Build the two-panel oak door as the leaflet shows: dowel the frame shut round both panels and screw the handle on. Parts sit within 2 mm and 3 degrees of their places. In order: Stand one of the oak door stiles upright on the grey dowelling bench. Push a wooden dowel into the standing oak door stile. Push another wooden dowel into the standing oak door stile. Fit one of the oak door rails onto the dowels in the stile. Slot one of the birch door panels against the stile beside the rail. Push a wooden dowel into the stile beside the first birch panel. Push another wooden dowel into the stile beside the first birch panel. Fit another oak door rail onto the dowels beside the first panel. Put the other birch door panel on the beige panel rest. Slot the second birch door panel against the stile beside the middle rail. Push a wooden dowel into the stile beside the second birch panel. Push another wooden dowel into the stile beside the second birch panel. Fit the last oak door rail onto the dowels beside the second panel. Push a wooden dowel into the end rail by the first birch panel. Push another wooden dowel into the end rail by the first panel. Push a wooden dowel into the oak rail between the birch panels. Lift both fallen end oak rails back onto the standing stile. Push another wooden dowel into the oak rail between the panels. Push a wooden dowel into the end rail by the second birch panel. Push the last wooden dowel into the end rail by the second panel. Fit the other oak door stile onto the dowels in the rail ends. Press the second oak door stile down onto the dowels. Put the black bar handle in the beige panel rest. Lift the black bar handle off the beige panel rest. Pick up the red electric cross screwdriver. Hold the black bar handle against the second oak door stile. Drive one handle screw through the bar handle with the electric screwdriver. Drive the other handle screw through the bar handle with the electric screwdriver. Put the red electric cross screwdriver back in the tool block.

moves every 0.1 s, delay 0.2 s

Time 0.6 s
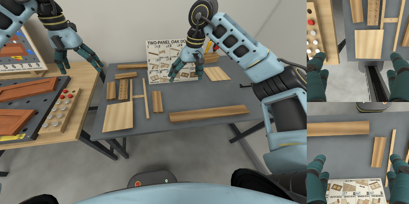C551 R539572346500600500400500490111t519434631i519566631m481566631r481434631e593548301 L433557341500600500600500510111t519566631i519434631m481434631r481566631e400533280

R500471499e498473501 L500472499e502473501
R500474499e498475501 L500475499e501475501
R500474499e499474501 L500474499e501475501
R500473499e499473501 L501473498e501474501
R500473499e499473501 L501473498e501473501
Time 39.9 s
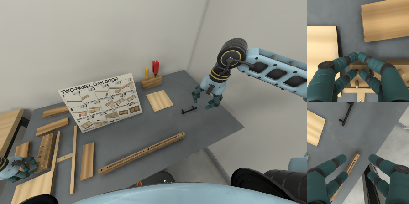C551 R560590324500600500578500437038t519472631i519527631m481527631r481472631e620545276 L344656265500600500462499592000t519506630i519493630m481490631r481510631e376551217

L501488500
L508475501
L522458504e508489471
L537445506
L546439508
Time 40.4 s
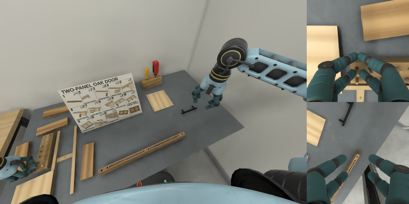C551 R560590324500600500578500437038t519472631i519527631m481527631r481472631e620545276 L345653265500600501462499593000t519506630i519493631m481490631r481510631e376549214

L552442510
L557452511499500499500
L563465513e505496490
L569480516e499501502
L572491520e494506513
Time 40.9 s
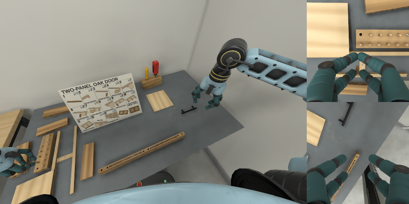C551 R560590324500600500578500437038t519472631i519527631m481527631r481472631e619545276 L363630269499600501462499592000t519506630i519493631m481490631r481510631e381543202

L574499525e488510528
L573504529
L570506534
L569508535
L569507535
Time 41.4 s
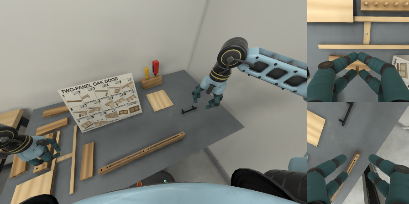C551 R560590324500600500578500437038t519472631i519527631m481527631r481472631e619545276 L395626280499600500462500592000t519506630i519493631m481490631r481510631e377547212

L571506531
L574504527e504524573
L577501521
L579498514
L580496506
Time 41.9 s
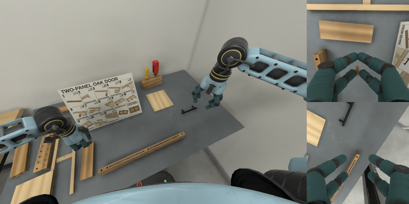C551 R560590324500600500578500437038t519472631i519527631m481527631r481472631e620545276 L422628292499600499462500592000t519506630i519493631m481490631r481510631e375555235

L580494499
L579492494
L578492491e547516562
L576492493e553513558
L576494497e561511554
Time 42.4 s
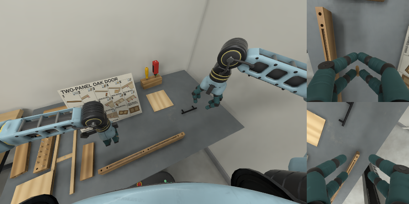C551 R560590323500600500578500437038t519472631i519527631m481527631r481472631e619545276 L459627295499600500462500592000t519506630i519493631m481490631r481510631e390566270

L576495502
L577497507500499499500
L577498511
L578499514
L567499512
